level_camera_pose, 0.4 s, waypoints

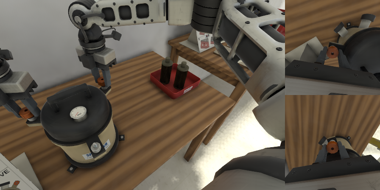R -139 308 380, 0 100 0, 88 0 -48, 35. L -323 310 244, -1 100 0, 99 1 10, 34. Base. Camera 507, 0 70 71, 100 0 0
R465577345500600500588500452035 L419578311499600500599501510034 B500500500

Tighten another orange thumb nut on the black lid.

R465577345501600500509500400000 L419578311499600500569500427000
